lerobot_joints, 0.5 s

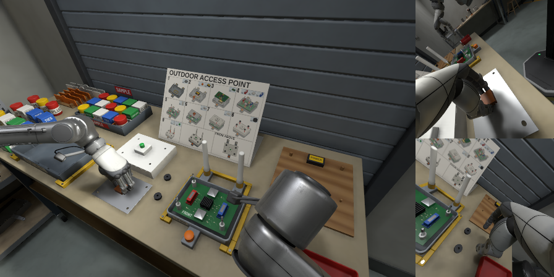R joints 25 65 -32 137 35 -88 69, 544 -320 124, 0 0 -100, 99 -14 0, 26, tips 14 22 134, 16 80 136, 7 47 80, -11 43 71. L joints 56 59 -65 108 103 -57 -50, 558 169 21, -1 -1 -100, 16 99 -1, 29, tips 14 -24 134, 26 -69 135, 7 -69 135, -11 -47 60. Torso joints 743. Base. Camera 262 -271 573, 71 28 -64, 32 -95 -6
{"right_j1.pos": 24.7, "right_j2.pos": 65.4, "right_j3.pos": -32.3, "right_j4.pos": 137.0, "right_j5.pos": 35.2, "right_j6.pos": -88.1, "right_j7.pos": 69.2, "right_grip.pos": 25, "right_thumb_x.pos": 13.8, "right_thumb_y.pos": 21.8, "right_thumb_z.pos": 134.3, "right_index_x.pos": 16.4, "right_index_y.pos": 80.5, "right_index_z.pos": 136.0, "right_middle_x.pos": 6.7, "right_middle_y.pos": 46.9, "right_middle_z.pos": 79.7, "right_ring_x.pos": -10.7, "right_ring_y.pos": 43.4, "right_ring_z.pos": 70.9, "left_j1.pos": 55.6, "left_j2.pos": 58.7, "left_j3.pos": -64.9, "left_j4.pos": 107.7, "left_j5.pos": 103.3, "left_j6.pos": -56.6, "left_j7.pos": -50.4, "left_grip.pos": 28, "left_thumb_x.pos": 14.1, "left_thumb_y.pos": -23.7, "left_thumb_z.pos": 134.1, "left_index_x.pos": 25.7, "left_index_y.pos": -68.5, "left_index_z.pos": 135.4, "left_middle_x.pos": 7.1, "left_middle_y.pos": -68.5, "left_middle_z.pos": 135.3, "left_ring_x.pos": -10.7, "left_ring_y.pos": -46.8, "left_ring_z.pos": 60.4, "t1.pos": 743.4, "forward.pos": 0.0, "left.pos": 0.0, "turn_left.pos": 0.0}

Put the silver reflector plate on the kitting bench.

{"right_j1.pos": 24.7, "right_j2.pos": 65.3, "right_j3.pos": -32.4, "right_j4.pos": 136.9, "right_j5.pos": 35.2, "right_j6.pos": -88.1, "right_j7.pos": 69.2, "right_grip.pos": 25, "right_thumb_x.pos": 13.3, "right_thumb_y.pos": 21.5, "right_thumb_z.pos": 134.3, "right_index_x.pos": 16.8, "right_index_y.pos": 79.8, "right_index_z.pos": 136.0, "right_middle_x.pos": 6.3, "right_middle_y.pos": 47.4, "right_middle_z.pos": 79.3, "right_ring_x.pos": -10.8, "right_ring_y.pos": 43.3, "right_ring_z.pos": 70.4, "left_j1.pos": 55.2, "left_j2.pos": 58.5, "left_j3.pos": -65.0, "left_j4.pos": 107.2, "left_j5.pos": 103.0, "left_j6.pos": -56.4, "left_j7.pos": -51.0, "left_grip.pos": 14, "left_thumb_x.pos": 13.7, "left_thumb_y.pos": -26.1, "left_thumb_z.pos": 133.6, "left_index_x.pos": 25.7, "left_index_y.pos": -68.0, "left_index_z.pos": 134.9, "left_middle_x.pos": 7.1, "left_middle_y.pos": -67.5, "left_middle_z.pos": 134.8, "left_ring_x.pos": -10.7, "left_ring_y.pos": -46.1, "left_ring_z.pos": 60.7, "t1.pos": 743.3, "forward.pos": -0.1, "left.pos": -0.1, "turn_left.pos": 0.0}
